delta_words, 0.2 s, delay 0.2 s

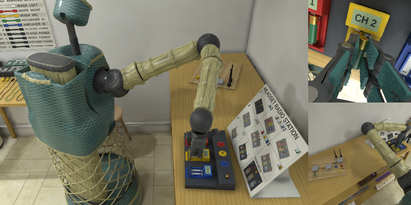R 146 832 809, 0 96 26, -9 26 -96, 13. Base. Camera 901, -3 57 82, 100 5 0

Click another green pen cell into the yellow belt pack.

R right 2 down 2 near 1 tipaway 0 close 5 B500500500
